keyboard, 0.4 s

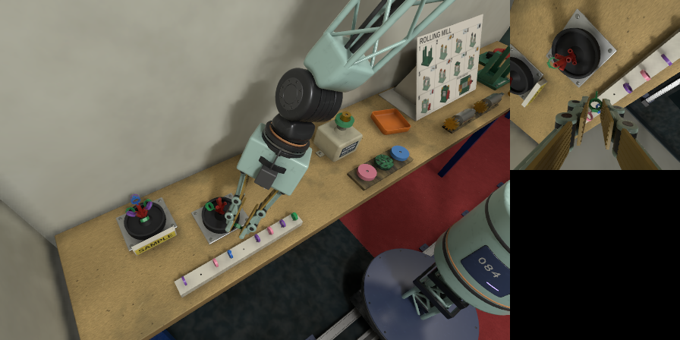R -4 606 323, -33 91 -24, 90 23 -36, 22. Camera 718, 4 78 63, 100 -5 0

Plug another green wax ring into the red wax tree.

> a7 r4 w9 i8 q14 l3 x1
